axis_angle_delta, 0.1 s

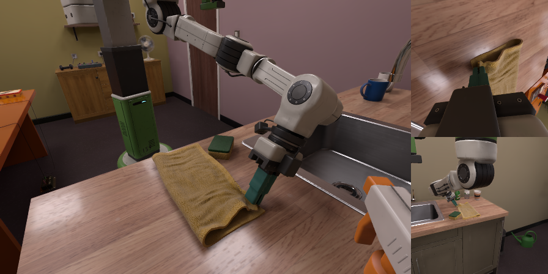R 931 -270 935, -17 -47 -87, -30 -81 50, 3. Camera 1087 -566 1251, -62 63 -46, 73 69 -5

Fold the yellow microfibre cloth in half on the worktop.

position: 0.0 -0.4 0.3; rotation: 0.15 -0.94 0.29 0.1; gripper: 1.6
